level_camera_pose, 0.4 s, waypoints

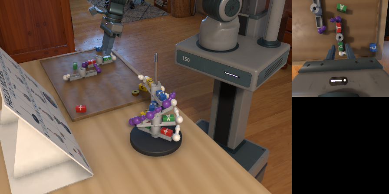R -169 532 1206, -28 95 -14, -47 -1 88, 33. Camera 598, -1 54 84, 100 1 0
R458633552472595486453499588033

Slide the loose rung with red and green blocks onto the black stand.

R458644551473595485452501588033
